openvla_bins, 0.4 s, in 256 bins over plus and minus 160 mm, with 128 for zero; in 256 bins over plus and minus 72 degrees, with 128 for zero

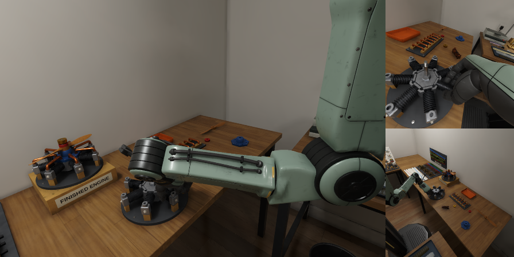R -72 196 619, -23 79 56, 65 -30 70, 22, tips 20 33 149, 30 74 150, 7 75 150, -13 52 67. Base. Camera 475, -5 -92 -38

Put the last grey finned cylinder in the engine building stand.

128 132 130 128 128 128 16 128 128 128 128 128 128 128 128 128 128 128 128 128 128 128
